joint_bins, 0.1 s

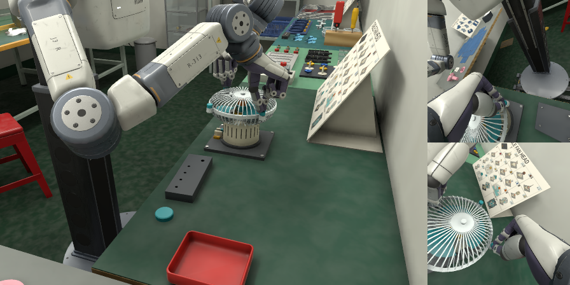R joints 39 32 -45 116 46 -80 13, 497 -66 143, 0 0 -100, 71 71 0, 0, tips 15 37 124, 17 49 125, 7 44 71, -10 41 63, -22 40 57. L joints 71 40 -83 112 108 -75 -68, 364 65 145, 0 0 -100, 71 70 0, 0, tips 14 -38 125, 17 -50 125, 6 -43 74, -10 -40 65, -22 -39 59. Torso joints 729. Base. Camera 628 -820 459, -28 83 -48, 95 32 0

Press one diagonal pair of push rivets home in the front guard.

127 128 128 128 127 129 128 0 128 128 128 128 128 128 128 128 128 128 128 128 128 128 128 127 128 127 127 127 129 127 0 128 128 128 128 128 128 128 128 128 128 128 128 128 128 128 128 128 128 128
